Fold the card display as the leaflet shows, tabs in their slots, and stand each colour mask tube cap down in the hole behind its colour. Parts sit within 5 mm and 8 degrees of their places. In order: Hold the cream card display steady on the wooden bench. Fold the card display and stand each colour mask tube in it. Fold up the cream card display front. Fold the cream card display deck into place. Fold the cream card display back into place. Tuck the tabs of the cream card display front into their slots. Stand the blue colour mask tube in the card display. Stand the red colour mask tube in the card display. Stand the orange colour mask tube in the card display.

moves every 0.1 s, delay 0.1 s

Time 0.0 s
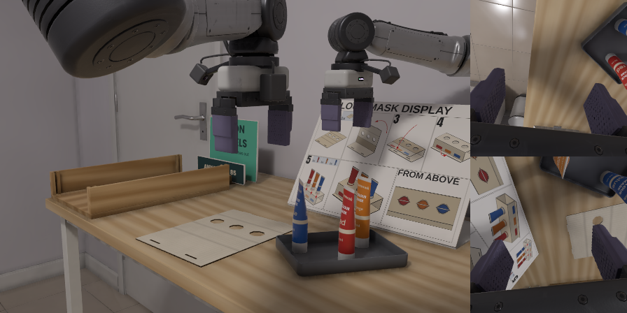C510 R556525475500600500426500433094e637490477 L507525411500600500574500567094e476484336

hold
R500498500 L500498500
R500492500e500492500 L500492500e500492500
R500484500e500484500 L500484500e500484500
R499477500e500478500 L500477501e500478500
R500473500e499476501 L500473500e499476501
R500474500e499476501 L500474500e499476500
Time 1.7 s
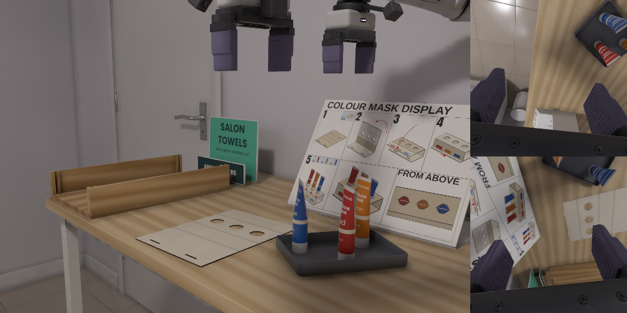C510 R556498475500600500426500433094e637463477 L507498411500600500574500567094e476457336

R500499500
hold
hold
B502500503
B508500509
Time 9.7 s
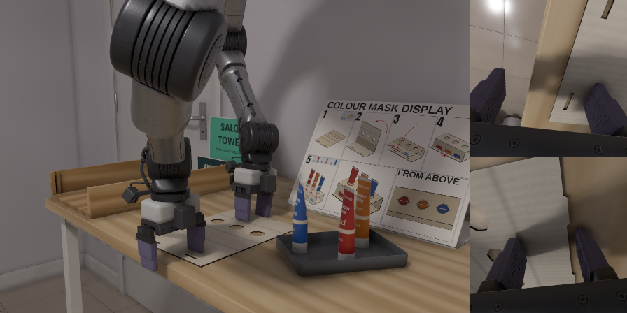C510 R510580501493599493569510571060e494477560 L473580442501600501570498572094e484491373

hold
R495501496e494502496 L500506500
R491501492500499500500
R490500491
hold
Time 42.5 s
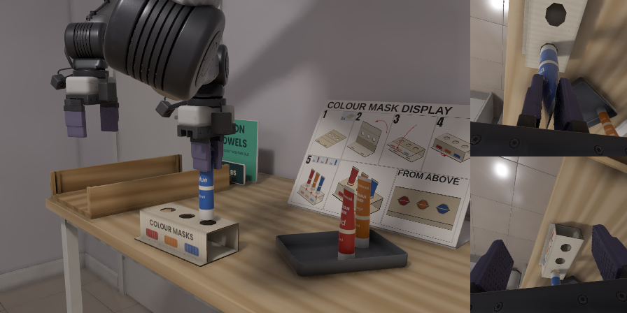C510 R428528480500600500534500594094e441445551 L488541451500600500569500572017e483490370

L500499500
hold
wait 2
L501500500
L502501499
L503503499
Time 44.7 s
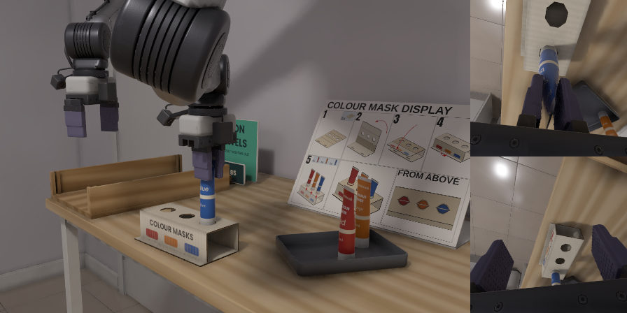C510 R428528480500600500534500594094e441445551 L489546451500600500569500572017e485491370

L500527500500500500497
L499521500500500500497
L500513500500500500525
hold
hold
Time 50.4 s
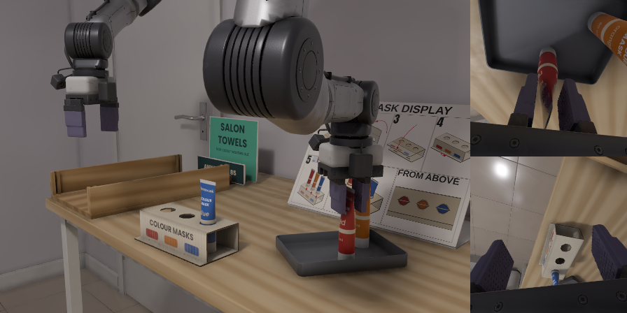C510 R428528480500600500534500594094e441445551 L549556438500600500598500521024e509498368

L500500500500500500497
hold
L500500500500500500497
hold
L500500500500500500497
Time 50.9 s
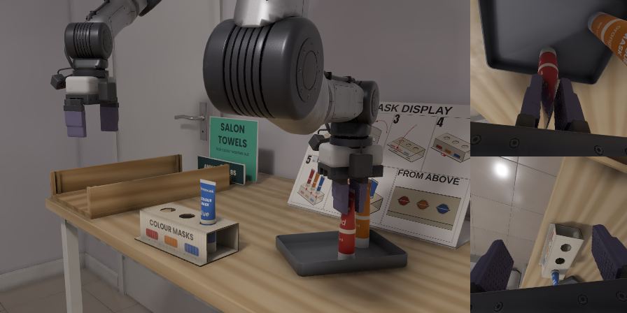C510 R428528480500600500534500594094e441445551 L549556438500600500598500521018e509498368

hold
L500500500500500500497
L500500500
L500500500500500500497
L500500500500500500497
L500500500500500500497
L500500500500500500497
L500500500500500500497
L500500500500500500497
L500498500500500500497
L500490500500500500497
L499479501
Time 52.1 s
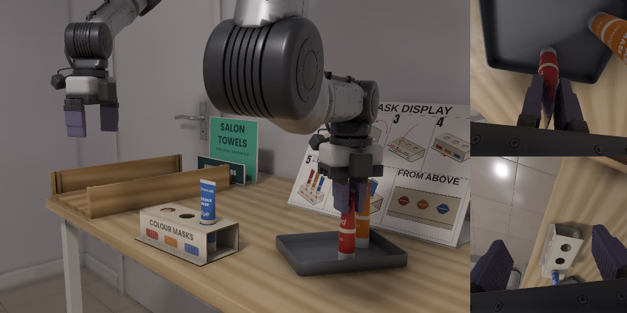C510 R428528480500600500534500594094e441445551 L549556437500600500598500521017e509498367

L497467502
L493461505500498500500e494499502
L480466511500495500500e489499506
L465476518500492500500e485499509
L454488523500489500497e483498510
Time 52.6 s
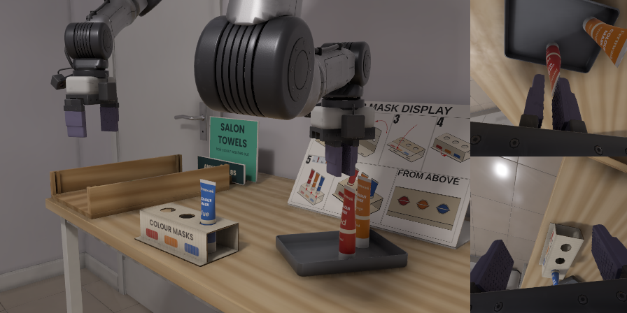C510 R428528480500600500534500594094e441444551 L544540440500600500597500526014e506497368

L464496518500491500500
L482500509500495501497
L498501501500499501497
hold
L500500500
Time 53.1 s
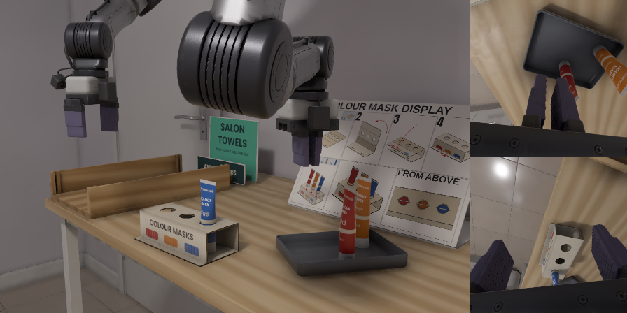C510 R428528480500600500534500594094e441445551 L532538446500600500594500535011e501497370

hold
L500500500
L502501499500500500504
L507502495500501500500
L514503489500503500524
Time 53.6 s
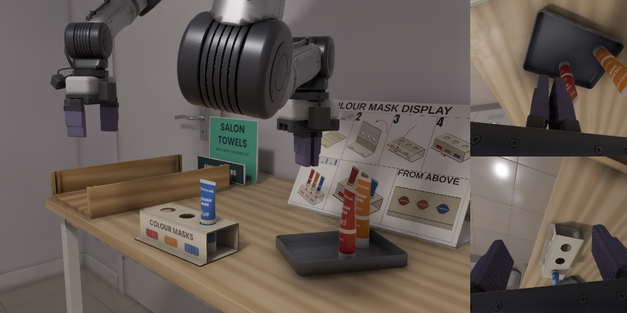C510 R428528480500600500534500594094e441445551 L532538446499600500594500535006e501497370

L523505482500506500500
L529507478500507500530
L531508476500507500500
L529507478500507499519
L522505483499505499500
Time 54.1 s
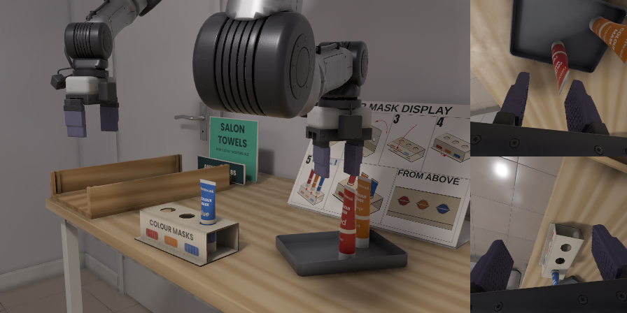C510 R428528480500600500534500594094e441445551 L544541438499600500596500526045e506497365

L514503489499503500500
L507502495500502500500e507500495
L503501498
hold
hold
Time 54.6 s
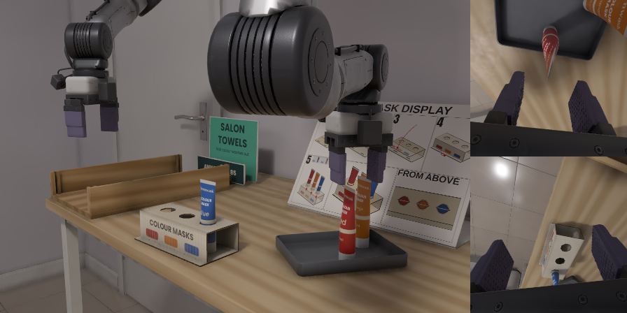C510 R428528480500600500534500594094e441445551 L551542432500600500598500521055e510497361

hold
L500501501
L498507506500499500500
L497515511500498500497
L497523513
L498526510
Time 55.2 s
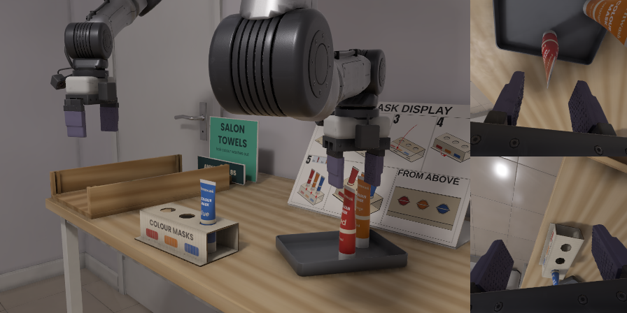C510 R428528480500600500534500594094e441445551 L550545435500600500598500522055e510497363

L499525505
L500520502500500500497e499501504
L500512500
L499504500500500500497
hold
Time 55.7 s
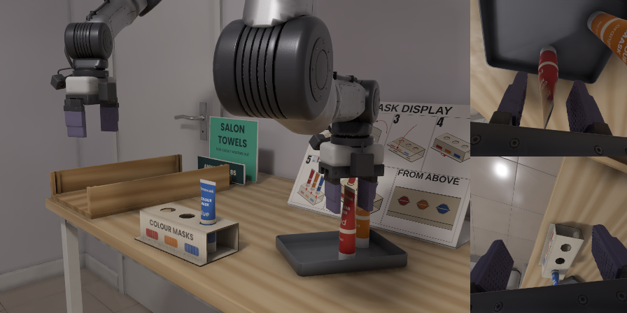C510 R428528480500600500534500594094e441445551 L549556437500600500597500522049e511498366

L500500499500500500497
hold
L501500500500500500497
hold
L500500500500500500497
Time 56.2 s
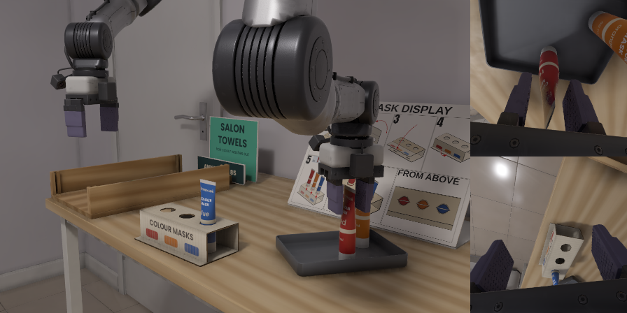C510 R428528480500600500534500594094e441445551 L549556437500600500597500522040e511498366

hold
L500500500500500500497
hold
L500500500500500500497
hold
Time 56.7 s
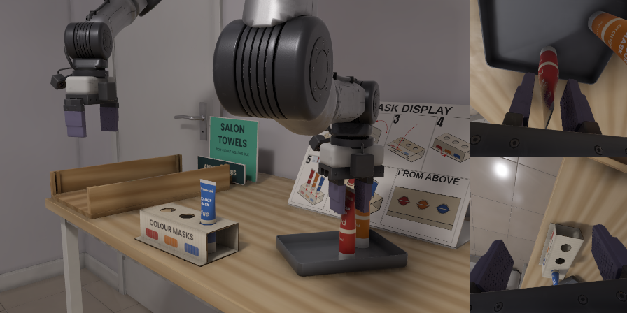C510 R428528480500600500534500594094e441445551 L549556437500600500597500522034e511498366

L500500500500500500497
hold
L500500500500500500497
hold
L500500500500500500497
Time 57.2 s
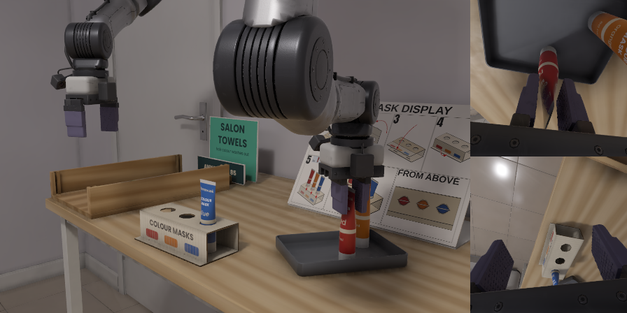C510 R428528480500600500534500594094e441445551 L549556437500600500597500522025e511498366

hold
L500500500500500500497
hold
L500500500500500500497
hold
L500500500500500500497
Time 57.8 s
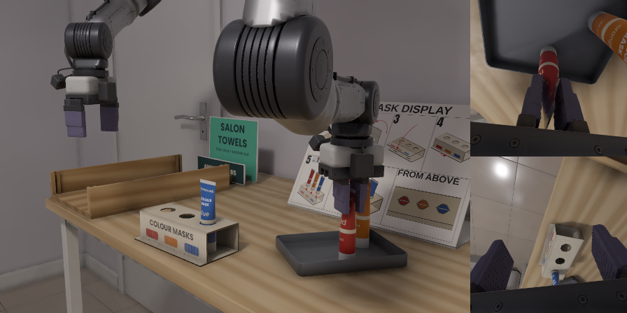C510 R428528480500600500534500594094e441445551 L549556437500600500597500522017e511498366

hold
L500500500500500500497
L500500500500500500497
L500500500500500500497
L500500500500500500497
L500500500500500500497
L500498500500500500497
L500490500500500500497
L499479500
L497467501500499500500
L493461504500498500500e495499501
L480466511500495500500e489499506
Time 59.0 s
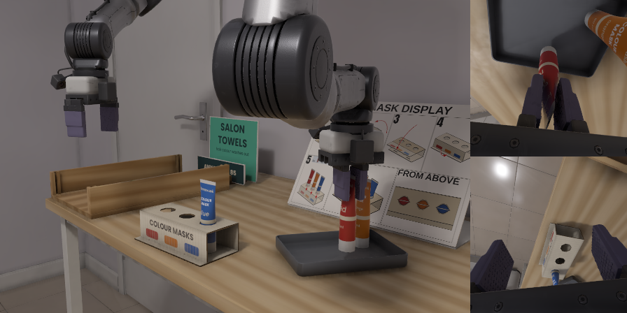C510 R428528480500600500534500594094e441445551 L549549437500600500597500523016e511498365

L465476518500492500500e485499510
L454488523500489501500e483499511
L452495525500488501500e483499513
L450500526500488500500e483498514
L450500526500488500497e483498515
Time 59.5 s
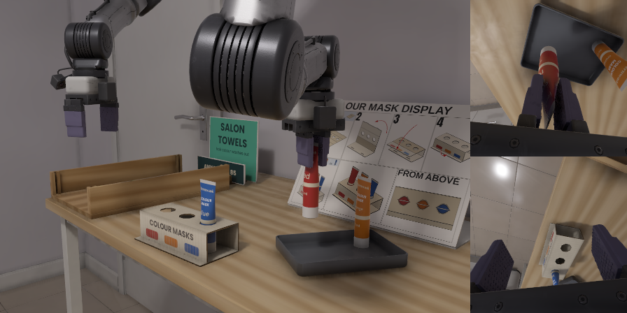C510 R428528480500600500534500594094e441445551 L532538446500600500593500537016e504497369

L449500526500488500497e483498517
L450500526500488500497e483497518
L450500525501488501497e484496519
L450499525501488501497e484496520
L450499525500488500497e484496522
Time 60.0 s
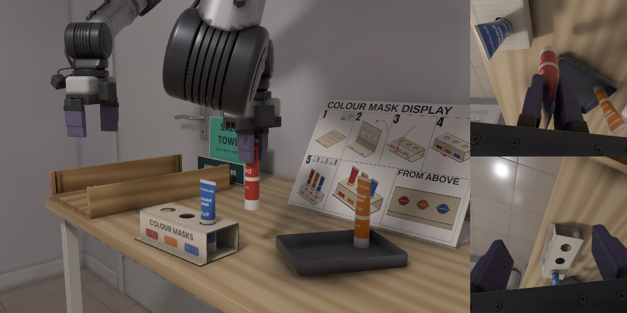C510 R428528480500600500534500594094e441444551 L506538459500600500583500556016e495496378

L450499525500488500497e484494524
L449500523500489501497e483492522
L449502519500492501497e481491519
L450503512500495500497
L455503507501498500497
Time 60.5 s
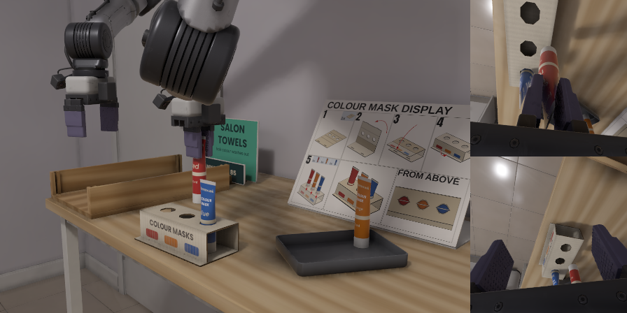C510 R428528480500600500534500594094e441444551 L480538471500600499571500570016e486492389

L469505502
L482507501
L494505500
hold
hold
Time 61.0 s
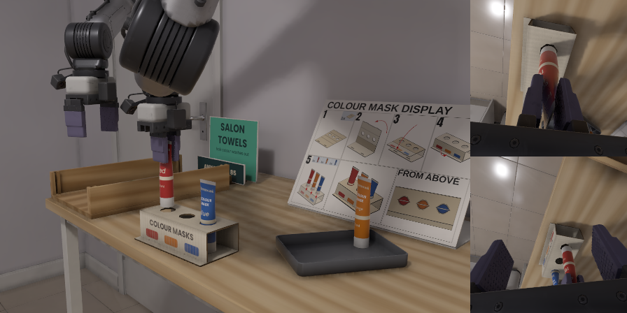C510 R428528480500600500534500594094e441445551 L466541472500600500570500572016e481490392

L500500500
L500500500
L501500500
L503501499
L503504499
L501505499
L500506500
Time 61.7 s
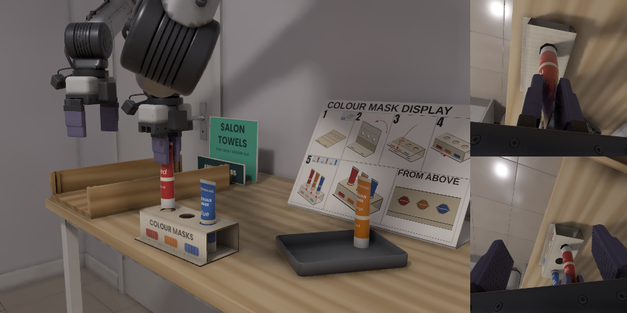C510 R428528480500600500534500594094e441445551 L466541472500600500570500572016e481490392

L500505500
L500504500
hold
hold
hold
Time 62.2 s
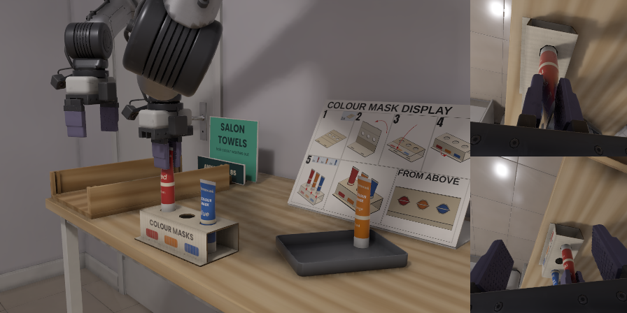C510 R428528480500600500534500594094e441445551 L467544472500600500570500572016e482490392

L500509500
L500520500
L501527500
L500527500500500500497
L500520500500500500497
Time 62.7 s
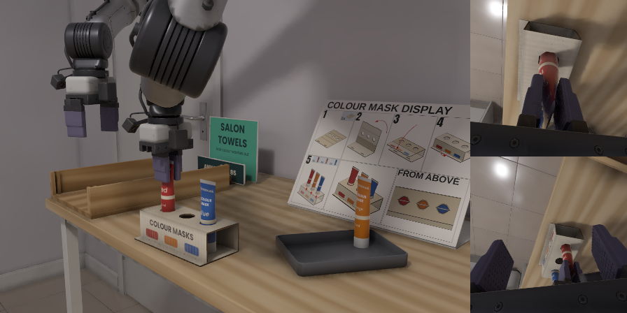C510 R428528480500600500534500594094e441445551 L467551472500600500570500572016e483491393

L500513500500500500526
hold
L500502500
hold
hold
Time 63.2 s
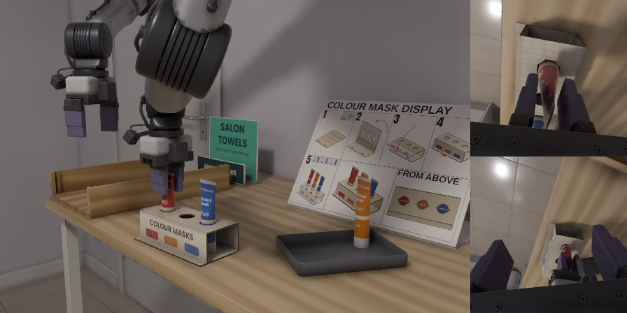C510 R428528480500600500534500594094e441444551 L467557472500600500570500572031e485491395

hold
hold
hold
L500490500
L501478499500500500507e493498494
L505467499e492498491
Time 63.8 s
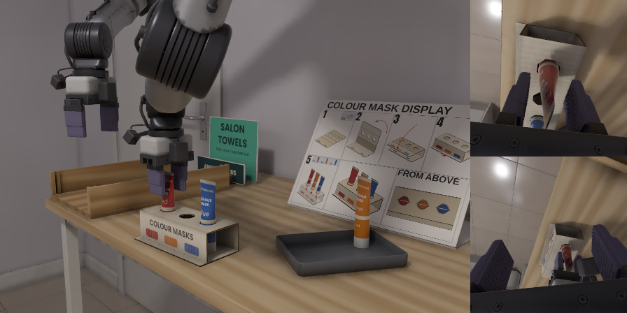C510 R428528480500600500534500594094e441445551 L467556472500600500570500572042e485491394

L513464497500501500508
L531473494500504500500
L546487491499506500509
L555497488499507500500
L556500489500507500500
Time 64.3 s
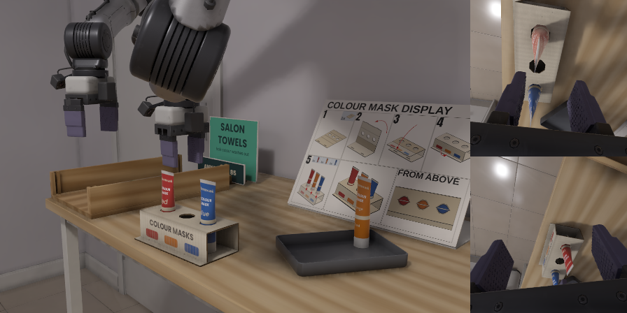C510 R428528480500600500534500594094e441445551 L478542470500600500573500568051e486492388

L555501488500507500500e521507489
L556501489500507499500e520506491
L556500489500508499500
L556501489500508500500
L556501488500507500500
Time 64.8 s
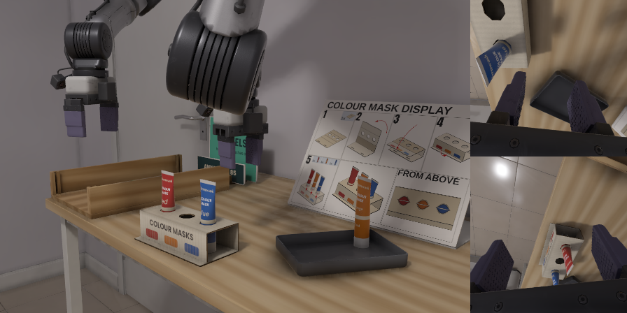C510 R428528480500600500534500594094e441444551 L506542464500600500581500559051e497496383

L555500489499507500503
L555500489499507500500e522505498
L555500489500507500500e522504499
L555501488500507499500e524503498
L555500488500508499500e527502499
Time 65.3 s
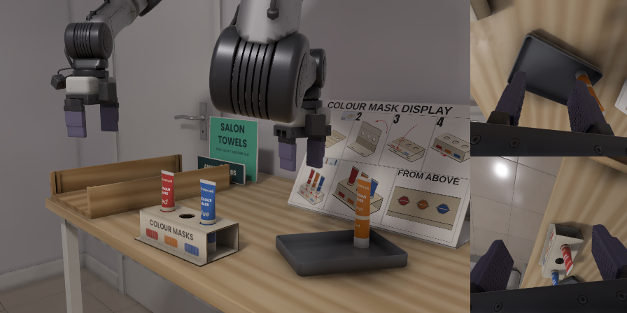C510 R428528480500600500534500594094e441445551 L534542459499600500588501548052e510499381

L553500489500507500500e526502501
L549500490500506500500
L538500493500505500500
L525500495500504499500
L512500498
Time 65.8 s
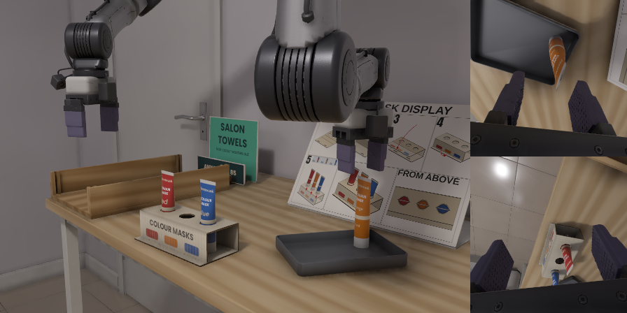C510 R428528480500600500534500594094e441445551 L560542453500600500593500537054e522500381

hold
hold
hold
L497508504
L495517508500500500497
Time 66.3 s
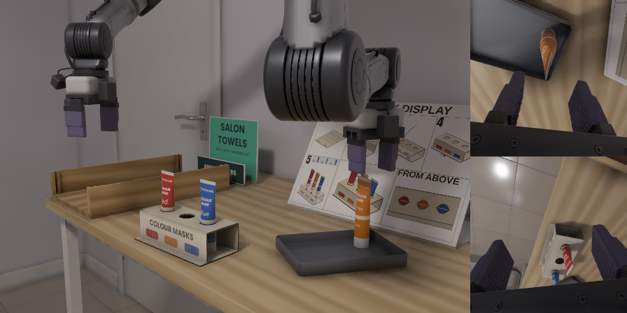C510 R428528480500600500534500594094e441445551 L563542453500600500593500536054e524500381

L494524509
L495526507e497500507
L498524503500499500500e497500505
L499520501
L500511500500500500497
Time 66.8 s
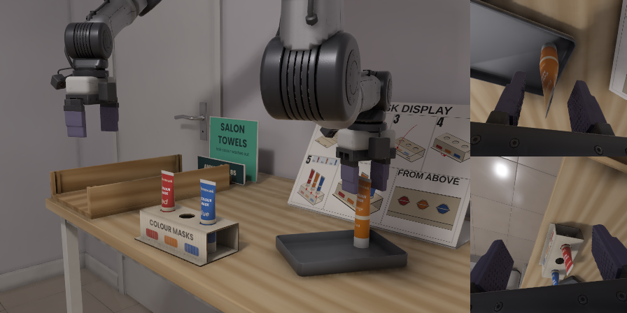C510 R428528480500600500534500594094e441445551 L561552456500600500593500536052e523500384

L500504500
L500500500500500500497
hold
L500500500500500500497
hold
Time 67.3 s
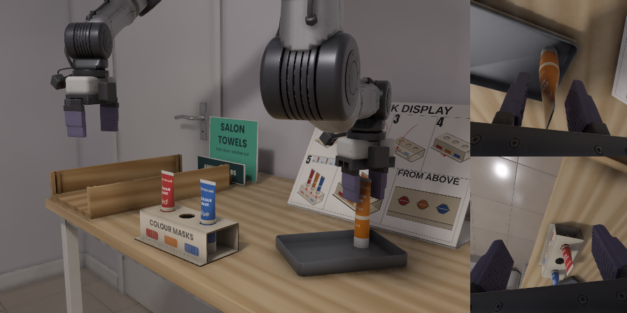C510 R428528480500600500534500594094e441445551 L561556456500600500593500536045e523500384

L500500500500500500497
hold
L500500500500500500497
hold
L500500500500500500497
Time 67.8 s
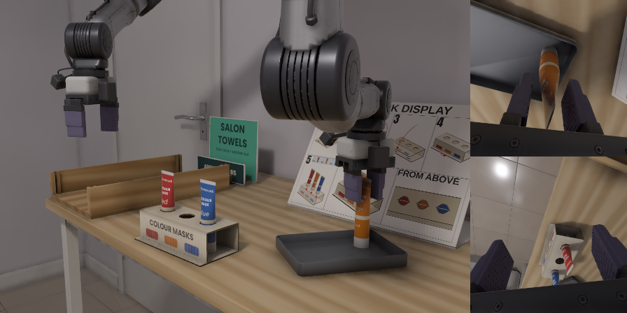C510 R428528480500600500534500594094e441445551 L561556456500600500593500536036e523500384

hold
L500500500500500500497
hold
L500500500500500500497
hold
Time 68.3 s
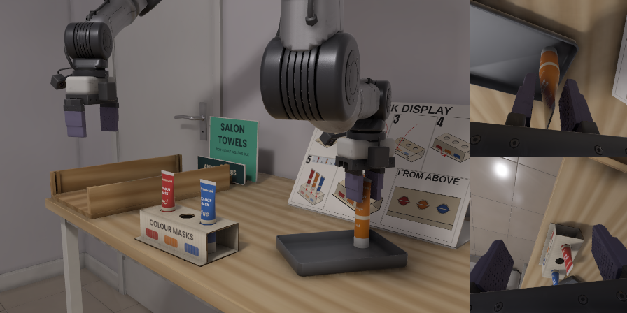C510 R428528480500600500534500594094e441445551 L561556456500600500593500536030e523500384

L500500500500500500497
hold
L500500500500500500497
hold
L500500500500500500497
